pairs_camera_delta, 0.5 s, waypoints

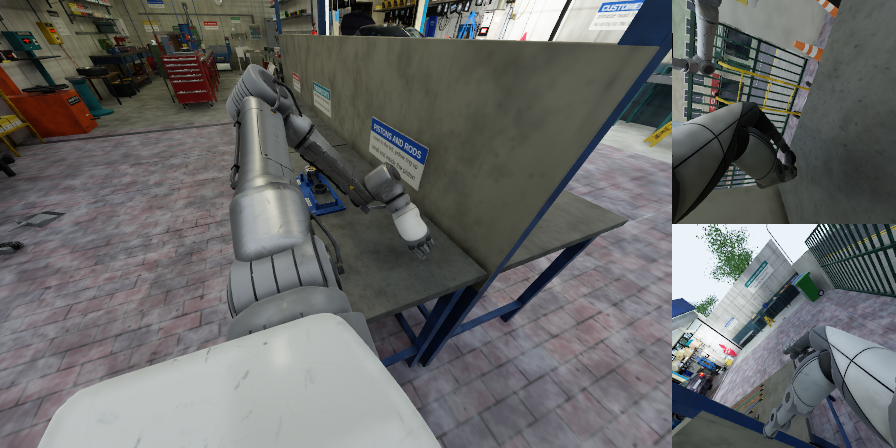R 488 -50 112, 1 -47 88, 99 10 4, 104, tips 9 -10 133, 25 112 135, 7 113 135, -11 113 131. L 243 81 630, 57 59 57, -12 -62 77, 11, tips 15 -29 134, 17 -65 136, 7 -48 70, -11 -45 61. Base. Head 71 40. Camera 535, 0 -76 -65

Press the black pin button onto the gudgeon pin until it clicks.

R: position x=+0 y=+0 z=+0 | L: position x=-51 y=-86 z=+19 rotation rx=-0.2 ry=-8.5 rz=-7.6 grip=-11 thumb thumb_x=+1 thumb_y=-12 thumb_z=-3 index index_x=+2 index_y=+12 index_z=-4 middle middle_x=+0 middle_y=-1 middle_z=-1 ring ring_x=+0 ring_y=-1 ring_z=+0 | base forward=+0 left=+0 turn_left=+0.0 | head pan=-0.1 tilt=+0.0
